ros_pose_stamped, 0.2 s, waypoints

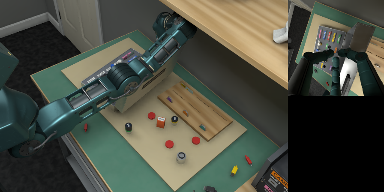R 697 182 1150, 15 45 -88, 0 -89 -46, 10, tips 0 -14 151, 12 7 151, -11 6 150. Base. Camera 92 -593 1900, 38 55 -75, 83 -55 1
pose: {position: {x: 0.6965, y: 0.1819, z: 1.1497}, orientation: {x: -0.969, y: 0.016, z: -0.072, w: 0.234}}
gripper: {position: 0.0104}
thumb: {thumb_x: 0.0000, thumb_y: -0.0138, thumb_z: 0.1510}
index: {index_x: 0.0124, index_y: 0.0071, index_z: 0.1509}
middle: {middle_x: -0.0108, middle_y: 0.0063, middle_z: 0.1505}
base: {forward: 0.0000, left: 0.0000, turn_left: 0.000}

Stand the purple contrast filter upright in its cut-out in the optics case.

pose: {position: {x: 0.7092, y: 0.1192, z: 1.1507}, orientation: {x: -0.963, y: 0.091, z: -0.063, w: 0.244}}
gripper: {position: 0.0162}
thumb: {thumb_x: 0.0000, thumb_y: -0.0162, thumb_z: 0.1521}
index: {index_x: 0.0145, index_y: 0.0081, index_z: 0.1527}
middle: {middle_x: -0.0144, middle_y: 0.0084, middle_z: 0.1526}
